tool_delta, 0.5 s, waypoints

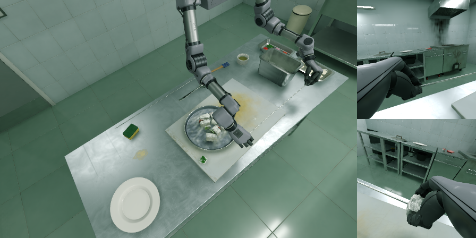R 258 916 461, 31 92 24, 61 0 -79, 41, tips 15 18 124, 23 74 126, 5 74 125, -13 68 122, -33 69 109. L 689 900 791, -30 76 -57, -56 34 75, 0, tips 15 -40 124, 21 -51 126, 5 -48 124, -12 -43 56, -28 -41 51. Base. Camera 1061, -9 83 55, 99 11 0

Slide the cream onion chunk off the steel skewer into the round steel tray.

R445500479500499500486t501511499i499493499m500496499r500500500l500501500 L467501471500501500500t501488496i500504498m500502499r500500500l500501500 B500500500
